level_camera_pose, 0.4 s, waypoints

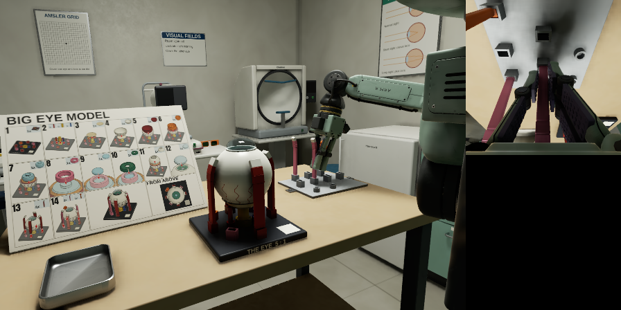R 248 211 861, -27 96 -12, 42 1 -91, 13. Base. Camera 282, -1 20 98, 100 4 0
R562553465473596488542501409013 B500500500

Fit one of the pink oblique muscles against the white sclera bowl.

R561542463474596487547500412007
